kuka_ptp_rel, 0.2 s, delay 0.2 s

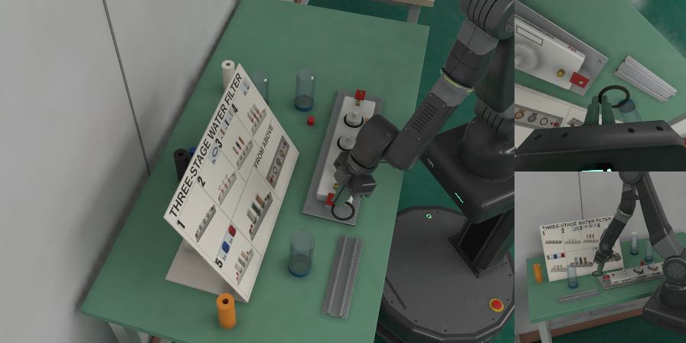R joints -6 35 115 -15 12 24, 489 -30 108, 31 -2 -95, 7 100 0, 5. Torso joints 509. Base. Camera 988 609 1248, -25 -56 -79, -91 41 -1

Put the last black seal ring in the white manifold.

PTP_REL {A1 8.81, A2 -0.77, A3 -1.12, A4 13.45, A5 3.48, A6 -26.33}
GRIP(0.0)
